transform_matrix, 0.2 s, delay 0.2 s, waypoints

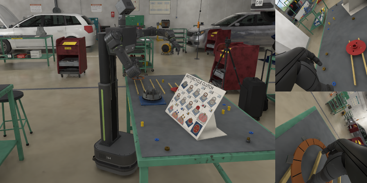R 124 174 900, 25 12 -96, -41 91 0, 47, tips 13 1 106, 13 83 106, 5 37 62, -8 34 56, -18 33 50. L 452 302 1138, 0 0 -100, -91 42 0, 34, tips 13 -8 105, 13 -71 105, 5 -37 62, -8 -34 56, -18 -33 50. Base. Camera 1082 -1905 1504, -40 86 -31, 91 42 0
right matrix: -0.874 -0.414 0.254 0.124 -0.396 0.910 0.118 0.174 -0.280 0.002 -0.960 0.900; gripper: 0.047; thumb: 0.013 0.001 0.106; index: 0.013 0.083 0.106; middle: 0.005 0.037 0.062; ring: -0.008 0.034 0.056; little: -0.018 0.033 0.050
left matrix: -0.419 -0.908 0.001 0.452 -0.908 0.419 -0.002 0.302 0.001 -0.002 -1.000 1.138; gripper: 0.034; thumb: 0.013 -0.008 0.105; index: 0.013 -0.071 0.105; middle: 0.005 -0.037 0.062; ring: -0.008 -0.034 0.056; little: -0.018 -0.033 0.050
base: 0.000 0.000 0.000

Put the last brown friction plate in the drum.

right matrix: -0.874 -0.413 0.254 0.182 -0.396 0.911 0.118 0.097 -0.280 0.002 -0.960 0.935; gripper: 0.080; thumb: 0.014 -0.037 0.088; index: 0.014 0.115 0.086
left matrix: -0.419 -0.908 0.002 0.452 -0.908 0.419 0.000 0.301 0.000 -0.002 -1.000 1.139; ring: -0.008 -0.033 0.055
base: 0.000 0.001 0.000
